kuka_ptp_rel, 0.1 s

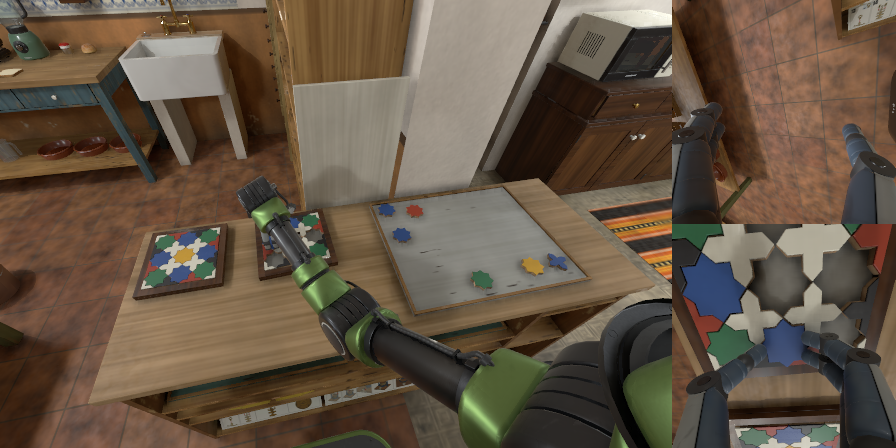R joints -27 41 70 -16 -75 -156, 690 60 841, -2 0 -100, -100 -3 2, 37, tips 0 -28 145, 12 27 147, -12 26 146. L joints 73 -20 119 0 -112 -1, 166 492 650, 13 42 -90, -27 -85 -44, 126, tips 0 75 145, 12 -74 147, -12 -74 146. Torso joints 494. Base. Head -12 47. Camera 111 -15 1499, 66 -14 -73, -21 -98 0

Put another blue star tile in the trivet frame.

R: PTP_REL {A1 0.02, A2 -0.25, A3 0.45, A4 0.03, A5 -0.19, A6 -0.07}
R: GRIP(22.3)
